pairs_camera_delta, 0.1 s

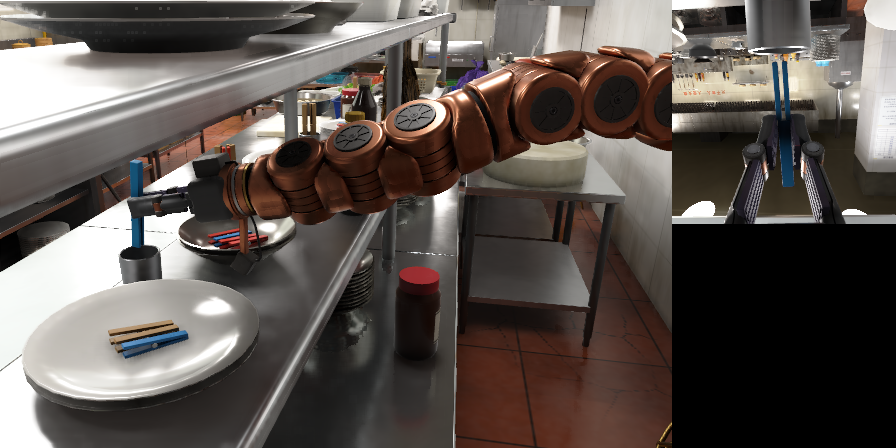R -244 -26 746, -94 11 32, -27 34 -90, 12. Camera 596, 0 -93 -36

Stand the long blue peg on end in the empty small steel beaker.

position x=-4 y=+18 z=+6 rotation rx=-1.8 ry=+2.1 rz=-2.7 grip=-12
